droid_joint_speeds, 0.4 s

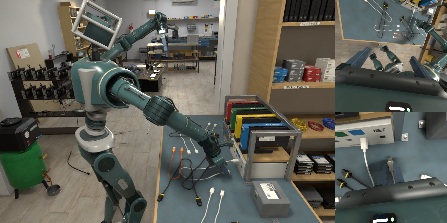R joints 45 93 -85 100 50 -29 61, 379 -568 864, 46 -21 -86, -42 -91 -1, 15. L joints 115 19 -75 70 -55 99 -153, 453 10 1329, -9 -43 -90, -59 -71 40, 110. Torso joints 461. Base. Camera -287 -1109 1514, 51 77 -39, 83 -56 -3

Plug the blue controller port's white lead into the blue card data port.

[0.25, 0.01, 0.43, 0.37, 0.16, -0.88, 0.19, 1.00, 0.00, -0.01, 0.00, -0.01, 0.00, 0.00, 0.00, 0.00, 0.000, 0.000, 0.000, 0.000]
